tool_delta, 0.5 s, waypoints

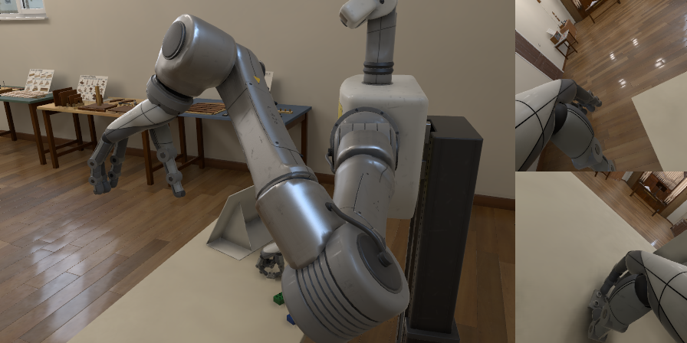R 34 912 1369, 0 100 0, -96 0 27, 13, tips 16 30 122, 18 71 123, 7 47 75, -11 44 67. L -182 250 630, 0 100 0, 97 0 -24, 104, tips 9 10 133, 25 -112 135, 6 -113 135, -11 -113 131. Base. Camera 917, -1 34 94, 100 2 0

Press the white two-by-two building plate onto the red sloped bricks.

R500500491500500500487t500505499i501496499m500501499r500501499 L500500500500500500500 B500500500
